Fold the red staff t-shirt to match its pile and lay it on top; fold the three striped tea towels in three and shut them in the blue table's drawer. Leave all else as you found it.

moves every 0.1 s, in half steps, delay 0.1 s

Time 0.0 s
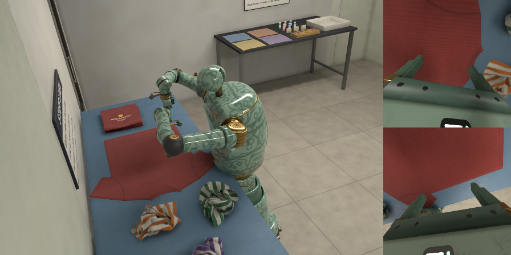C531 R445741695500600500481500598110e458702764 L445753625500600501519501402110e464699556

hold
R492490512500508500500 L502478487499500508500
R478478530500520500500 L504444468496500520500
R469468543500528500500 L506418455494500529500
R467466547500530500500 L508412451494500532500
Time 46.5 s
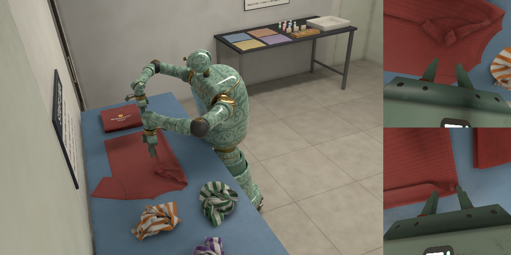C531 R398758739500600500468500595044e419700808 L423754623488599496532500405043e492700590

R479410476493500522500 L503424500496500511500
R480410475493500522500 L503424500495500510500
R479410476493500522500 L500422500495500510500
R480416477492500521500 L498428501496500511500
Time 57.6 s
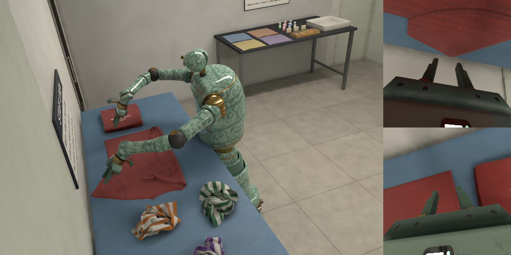C531 R348766726450585484470501595044e415711794 L357777601434572477532500405043e463721601

R450560470498496513500 L479522492500500503500
R460564479497498508500 L481532490
R467564484498500507500 L482538495
R473560487 L483536496
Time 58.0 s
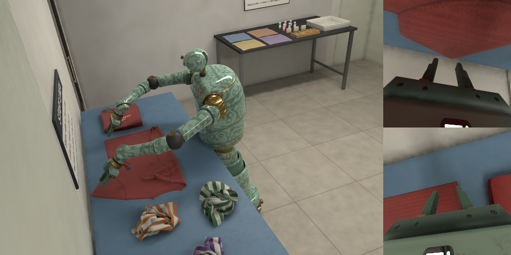C531 R337779719444581481467500595044e414721783 L353782599433571477532500405043e459725605

R484538490498500504500 L490524495
R495514497
L501496502
hold
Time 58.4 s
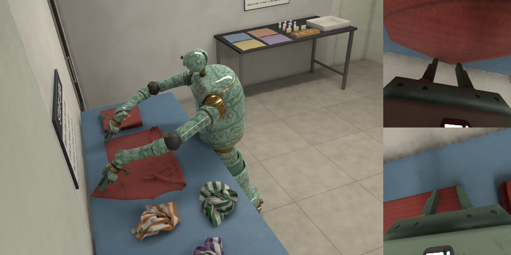C531 R333788717442579480468500595044e415727777 L350788598433570477532500405043e456728609

hold
hold
hold
hold
hold
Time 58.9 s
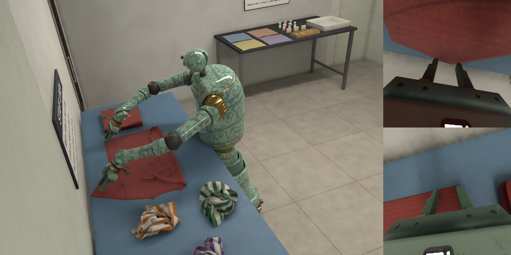C531 R333788717442579480468500595044e415727777 L350787598433570477532500405043e456728609

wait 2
R501502502 L501502502
R501506502 L501510502
R500510500 L501516502
R502508499 L500516500
R502504499 L502514499
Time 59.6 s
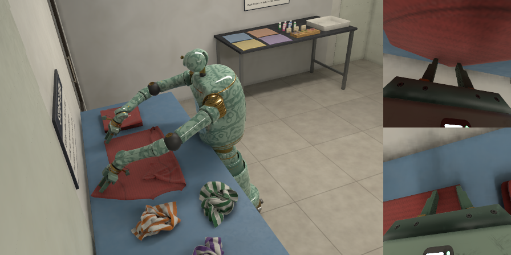C531 R332790717442579480468500595044e415728777 L350790598433570477532500405043e456729610

R501500502 L503510500
R500502500 L503510500
hold
R500502500 L503508500
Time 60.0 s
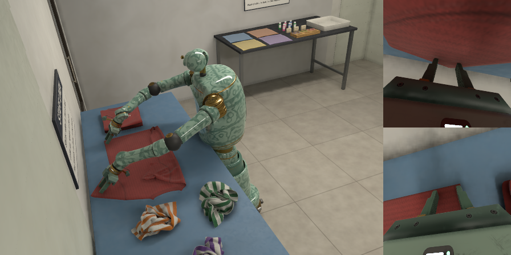C531 R333791718442579480468500595044e415728776 L350791598432570477532500405043e456730610

R500502500
L503506500
R500502500
hold
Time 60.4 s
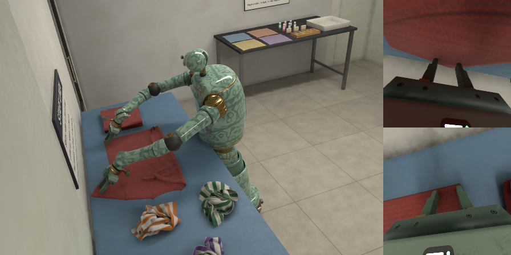C531 R333791718442579480468500595044e415729776 L350790598432570477532500405043e456730610

R500502500
R500502500500500500490 L503506500502500499490
L503506500502500499490
R500502500
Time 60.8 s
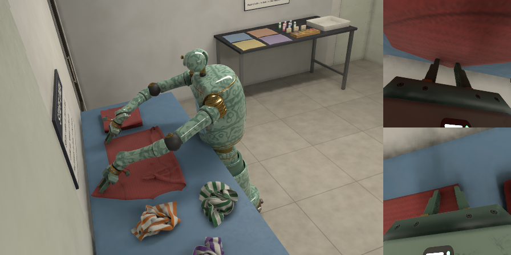C531 R333792718442579480468500595034e415729776 L350790598432570477532501405033e456730610

hold
R500502500500500500490 L501506502500500497490
R500504500500500500490 L501506502500500497490
hold
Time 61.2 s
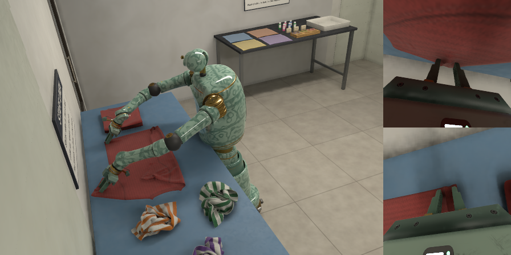C531 R333792718442579480468500595025e415729776 L350790598432570477532500405024e456730610

L502506499500500500503
R500504500502500499490 L502506499500500500492
R500504500502500499490 L502508499500500497490
R500504500500500500491
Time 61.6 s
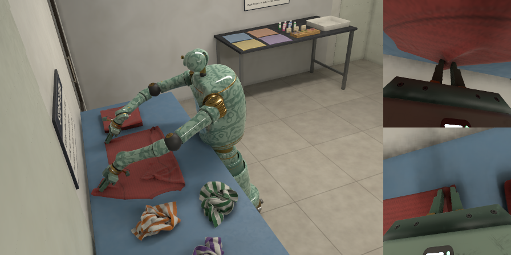C531 R333792717442579480468500595015e415729776 L350790598432570477532500405016e456730610

L502506499
L502506499500500500492
hold
hold
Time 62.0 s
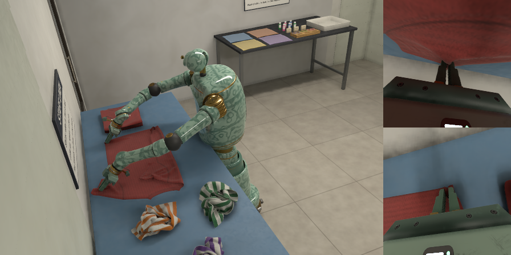C531 R333792717441578480467500595009e415729776 L350790598432570477532500405007e456730610

hold
R500504500502500499495 L502508499500498497495
R500504500502500499495
hold
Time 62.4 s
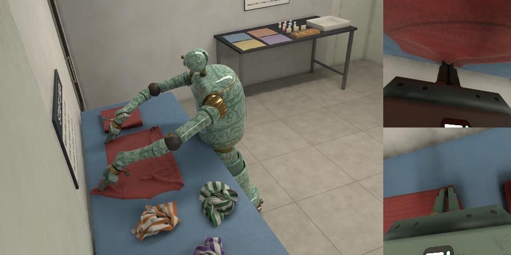C531 R333792717442579480467500595005e415729776 L350790598432570477532500405003e456730611

L503506500
hold
hold
R500506503
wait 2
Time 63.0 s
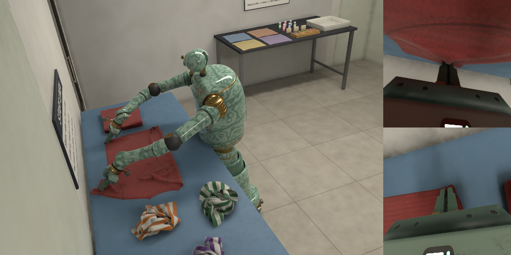C531 R333792717442579480467500595005e415729776 L350790598433570477533500405003e456730610

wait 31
R503496503500500500500 L508490501
R508486506 L517474504
R511478506500502503500 L518460505
R512474505 L519456507502502499500
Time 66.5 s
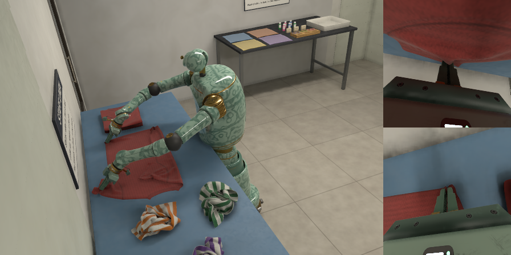C531 R334790718442579480468500595005e415727779 L352787599433571477533500405003e459727606

R514480507498500504500 L528460508500502497500
R515482505498500504500 L536460511500500497500
R517482507498500504500 L540460513502498496500
R519480507498500504500 L540460513502500496500
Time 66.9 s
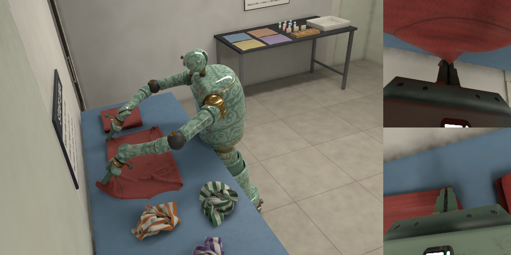C531 R336786719439577480468500595005e415726783 L357780600434571477532500405003e463722601

R519482507498500504500 L539460514
R519482507498500504500 L542460514502500496500
R522484507498500504500 L549466516502500493500
R524488509500500503500 L556472518502500493500
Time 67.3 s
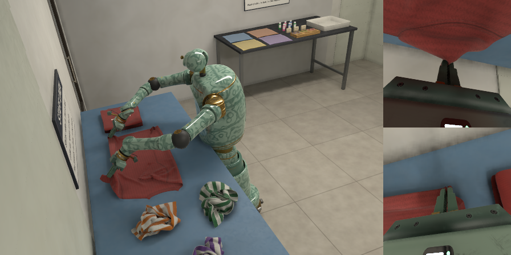C531 R340782720437575478468500595005e415724789 L366771603435573478532500405003e469717596

R526492509500500503500 L560476520502500493500
R525492510500500503500 L560476520503500492500
R525492510500500503500 L561476521503500492500
R525494510500500503500 L561478521503500492500
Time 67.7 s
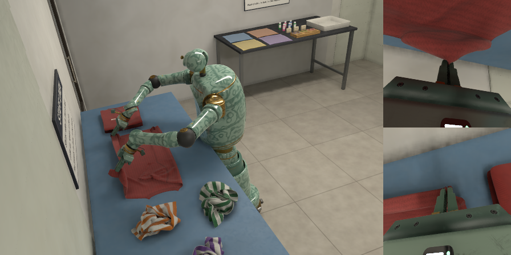C531 R345780722435573478468500595005e416722794 L377766607439577479532500405003e476712591

R525502507 L558496521503500492500
R524508509 L554514519502500493500
R522512507500500497500 L553524518502500493500
R524512509 L553524518502500493500
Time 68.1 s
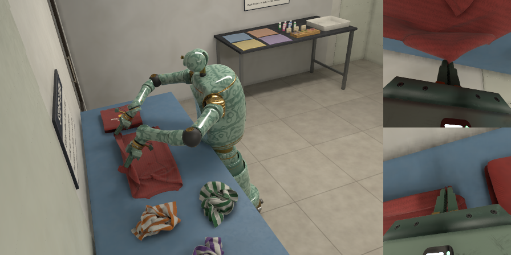C531 R350780724434572478468500595005e417722798 L389765612443580481532500405003e483711587

R524510509 L554524519502500493500
R524512509502500499500 L553526518502500493500
R524514509 L553534518502500493500
R522516510502500499500 L551542516503500492500
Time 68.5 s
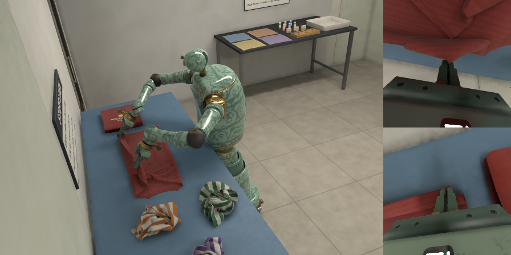C531 R355783725435573478468500595005e418723801 L400770615447583482532500405003e488712585

R522516507500500497500 L551546519503500492500
R521514506500500497500 L549544516502500493500
R512508505 L530526511
R505502503 L511510504
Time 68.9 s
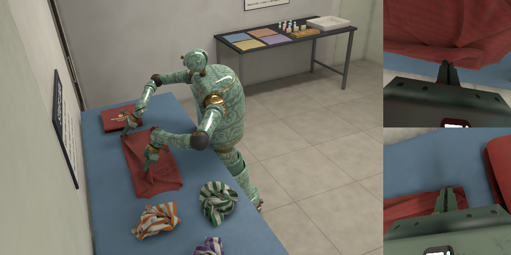C531 R360786727436574478468500595005e419724803 L411780619451586483532500405003e492715584

R501500502 L503500500
hold
hold
hold
hold
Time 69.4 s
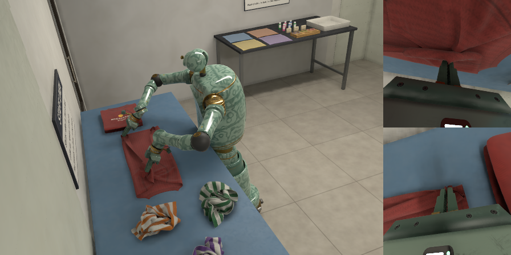C531 R360787727437574478468500595005e419724803 L412781619452586483532500405003e493715584

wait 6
R503498500500500500510 L501498502500500500511
R504498502500500500525 L501498502500500500526
R505496503 L504496502
R506496500501498502514 L504496502500500500515
